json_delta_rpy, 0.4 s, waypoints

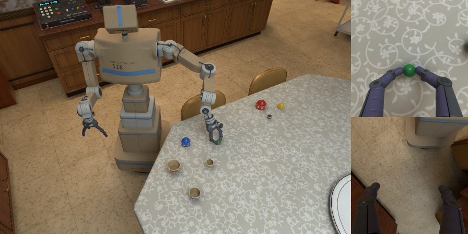R 432 -202 -4, 0 0 -100, 0 100 0, 126, tips 0 -74 146, 0 74 147. L 477 598 20, 31 39 -87, 77 -63 0, 25, tips 0 21 146, 0 -21 147. Base. Camera 1421 380 1191, -70 -4 -71, -4 100 -1

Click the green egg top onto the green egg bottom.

{"right": {"position": {"x": 0.1, "y": 0.0, "z": 0.0}, "rotation": {"roll": 0.0, "pitch": -0.1, "yaw": 0.0}, "index": {"index_x": 0.0, "index_y": -0.1, "index_z": 0.0}}, "left": {"position": {"x": -1.3, "y": -1.0, "z": 10.3}, "grip": 0.06, "thumb": {"thumb_x": 0.0, "thumb_y": -8.7, "thumb_z": -3.1}, "index": {"index_x": 0.0, "index_y": 12.5, "index_z": -4.2}}}
